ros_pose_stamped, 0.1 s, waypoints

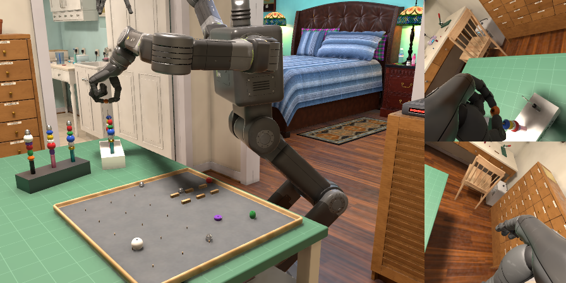R 418 -371 478, 0 0 -100, 100 0 0, 96, tips 15 -12 123, 21 106 124, 4 106 125, -13 107 122, -28 104 102. L 483 35 181, -1 1 -100, -94 34 1, 5, tips 18 -33 106, 19 -60 107, 7 -45 63, -10 -42 56, -21 -41 51. Base. Camera 479 1350 423, -24 -93 -28, -97 26 -1
right_pose: {position: {x: 0.4175, y: -0.3711, z: 0.4781}, orientation: {x: 0.707, y: 0.707, z: 0.002, w: 0.000}}
right_gripper: {position: 0.0960}
right_thumb: {thumb_x: 0.0149, thumb_y: -0.0120, thumb_z: 0.1231}
right_index: {index_x: 0.0211, index_y: 0.1056, index_z: 0.1242}
right_middle: {middle_x: 0.0039, middle_y: 0.1063, middle_z: 0.1253}
right_ring: {ring_x: -0.0125, ring_y: 0.1067, ring_z: 0.1216}
right_little: {little_x: -0.0282, little_y: 0.1044, little_z: 0.1022}
left_pose: {position: {x: 0.4826, y: 0.0351, z: 0.1810}, orientation: {x: -0.574, y: 0.819, z: 0.006, w: 0.000}}
left_gripper: {position: 0.0045}
left_thumb: {thumb_x: 0.0178, thumb_y: -0.0326, thumb_z: 0.1062}
left_index: {index_x: 0.0185, index_y: -0.0598, index_z: 0.1074}
left_middle: {middle_x: 0.0068, middle_y: -0.0445, middle_z: 0.0630}
left_ring: {ring_x: -0.0103, ring_y: -0.0419, ring_z: 0.0560}
left_little: {little_x: -0.0215, little_y: -0.0414, little_z: 0.0512}
base: {forward: 0.0000, left: 0.0000, turn_left: 0.000}

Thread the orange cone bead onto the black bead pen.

right_pose: {position: {x: 0.4177, y: -0.3715, z: 0.4780}, orientation: {x: 0.707, y: 0.707, z: 0.000, w: -0.001}}
left_pose: {position: {x: 0.4821, y: -0.0031, z: 0.1689}, orientation: {x: -0.576, y: 0.817, z: 0.001, w: 0.002}}
left_gripper: {position: 0.0000}
left_thumb: {thumb_x: 0.0177, thumb_y: -0.0360, thumb_z: 0.1046}
left_index: {index_x: 0.0190, index_y: -0.0559, index_z: 0.1056}
left_middle: {middle_x: 0.0068, middle_y: -0.0446, middle_z: 0.0629}
left_ring: {ring_x: -0.0105, ring_y: -0.0421, ring_z: 0.0557}
left_little: {little_x: -0.0210, little_y: -0.0414, little_z: 0.0512}
base: {forward: 0.0000, left: -0.0001, turn_left: 0.000}
